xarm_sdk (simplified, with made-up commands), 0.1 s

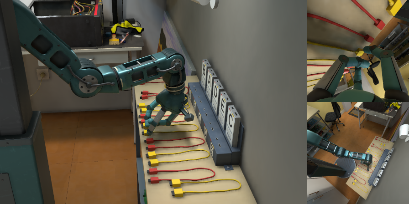R 227 -395 22, 0 50 -86, -4 86 50, 32, tips 0 22 125, 22 13 152, -22 13 152. Base. Camera -807 -291 688, 87 -9 -48, -10 -99 0
arm.set_servo_cartesian([226.8, -394.6, 22.2, 149.9, 1.1, -177.7])
arm.set_gripper_position(182)
arm.move_thumb(0.0, 22.0, 124.6)
arm.move_index(21.9, 12.6, 152.5)
arm.move_middle(-21.7, 12.5, 152.4)
base.move(0.0, 0.0, 0.0)

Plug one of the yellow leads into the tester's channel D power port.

arm.set_servo_cartesian([227.2, -395.2, 13.7, 150.0, 1.1, -177.7])
arm.set_gripper_position(180)
arm.move_thumb(0.0, 21.7, 123.9)
arm.move_index(21.7, 12.8, 152.4)
arm.move_middle(-21.7, 12.8, 152.4)
